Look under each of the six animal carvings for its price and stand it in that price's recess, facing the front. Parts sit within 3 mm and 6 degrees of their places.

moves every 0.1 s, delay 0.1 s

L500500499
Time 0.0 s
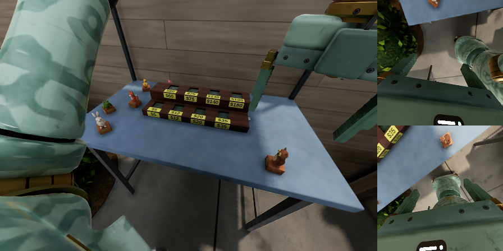C543 R544533292501600501580500440110e587489235 L398523302500600501580500440110e464488320

hold
Re500499500 L500500500e500500501
R500500499e501497499 Le500499502
Re501495499 Le500498502
Re500493499 Le501497503
R500501500e500492499 L500501500e501497503
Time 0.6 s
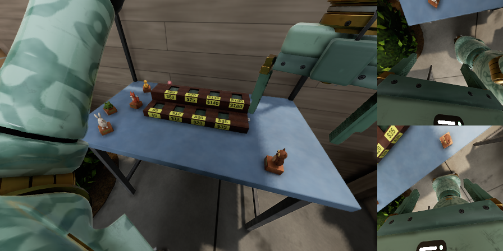C543 R545535293501600501580500440110e588490236 L399526303500600501580500440110e465490322

Re500491499 Le501497503
Re500491499 Le501496503
Re500490498 Le501496502
Re499490498 Le501496502
Re499490499 Le501496501
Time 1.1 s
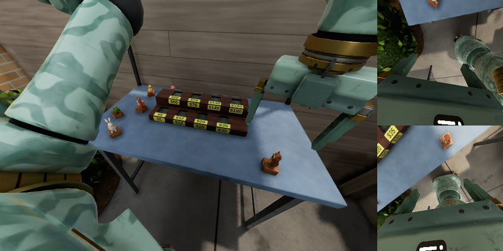C543 R548546298501600501580500440110e591496240 L402537308500600501580500440110e469499328

R499499499e499490498 L500499500e500496501
Re499491499 Le500497500
Re499492499 Le501497499
Re498492499 Le500497499
R500499500e498492499 Le500498499
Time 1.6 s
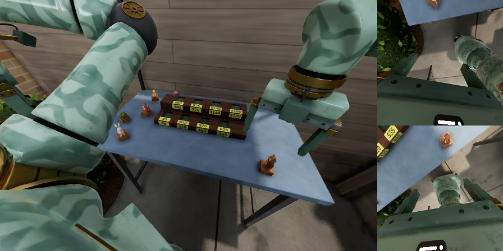C543 R552558302501600500580500440110e594502244 L406548312500600500580500440110e473508333

Re498494500 L500498499
L499498499
R500499499
hold
hold
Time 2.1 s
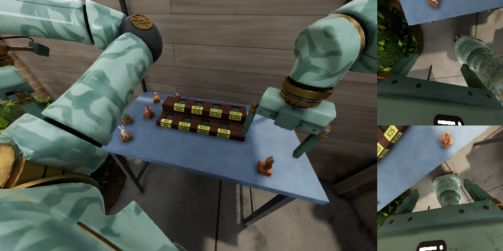C543 R553562304501600500580500440110e595504245 L407552314500600500580500440110e474512334

hold
hold
hold
B501501502
B503505508
B507511517
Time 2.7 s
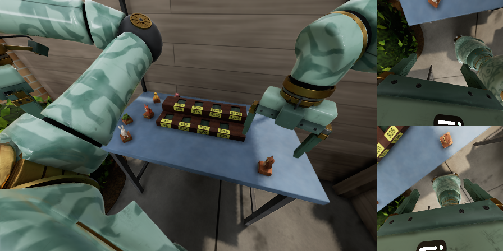C543 R553562304501600501580500440110e594504246 L407552314500600501580500440110e473512335

B510517527
R498500502 B513523535
B516527543
B519531549
B520535555
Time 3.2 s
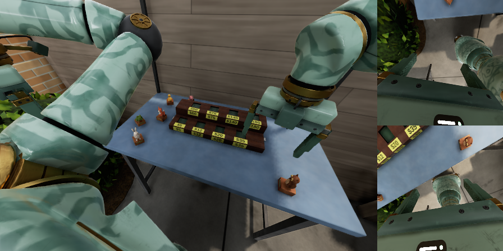C543 R553562304501600501580500440110e594504245 L407552314500600501580500440110e474512334

B521539559
B522540562
B523541564
B523541564
B522540561
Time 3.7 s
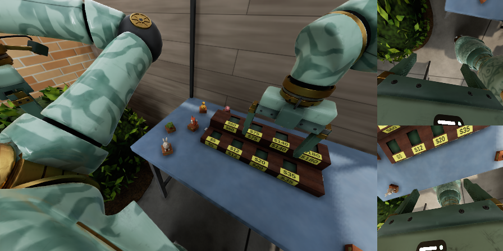C543 R553562304501600501580500440110e594504245 L407552314500600501580500440110e474512334

B522538559
B520535555
B518532550
B516528543
B513522535
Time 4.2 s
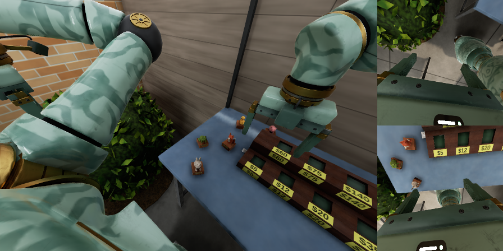C543 R553562304501600500580500440110e593504248 L407552314500600500580500440110e472512335

B510517527
B507511518
B504506509
hold
hold
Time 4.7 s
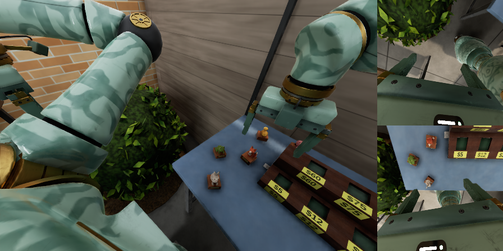C543 R553562304501600500580500440110e595504245 L407552314501600500580500440110e475512334

hold
hold
R500500501500503500500 L504500501500502499500
R501499501500508500497 L511499502499505497500
R503499504500519500500 L525499505497512493500
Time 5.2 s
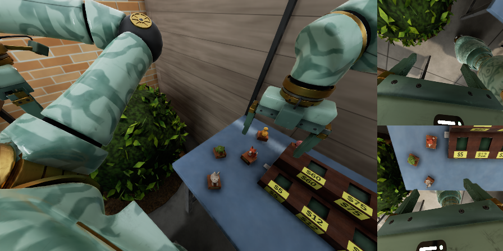C543 R553562304501600501579500439110e595504245 L408552314501600500580500440110e475512334

R504500507500529500496 L540499509496520490500
R506500510500537500500 L552499513497525486500
R507499511500541500496 L559499514497528483500
R506499511500542500500 L561498514499529482500
R506500511500543500497 L561498514501529481500
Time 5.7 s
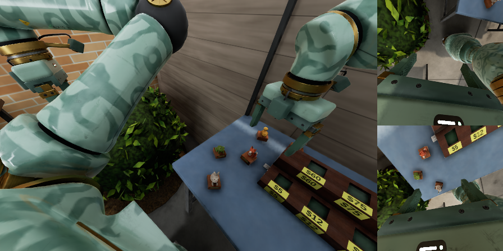C543 R556561309500600500528500404099e592505248 L433552321522597489545480413110e494501317

R506502511500543500500 L562499515502528479500
R506505511501543500496 L562501515503527478500
R506511511501543499500 L562506515505526477500
R507516511500543499497 L562511515507526477500
R506521511500543500500 L562515516509525476500e500493492
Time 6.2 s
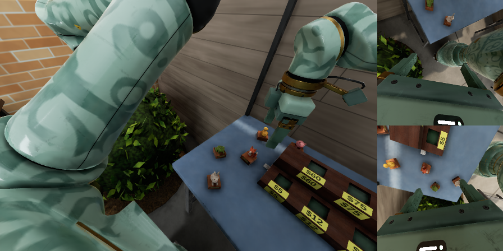C543 R559564315501600500457501410092e591508250 L463553328546586477494477403110e500493306

R506522511500542500496 L561516516510523475500e497495498
R506523511500542500500 L561516516511521474500e494497504
R506523511500543500497 L561516516512520474500e493501509
R507523511500543500500 L561516516513519473500
R507523511500543500496 L561517516514517473500
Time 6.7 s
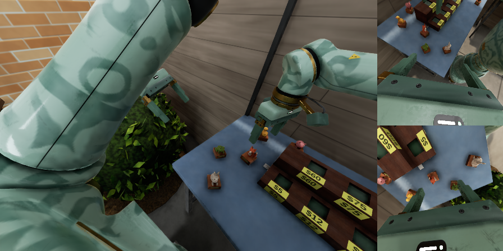C543 R562576321500600500405500468082e591517255 L496562336568565466449508414110e499492305

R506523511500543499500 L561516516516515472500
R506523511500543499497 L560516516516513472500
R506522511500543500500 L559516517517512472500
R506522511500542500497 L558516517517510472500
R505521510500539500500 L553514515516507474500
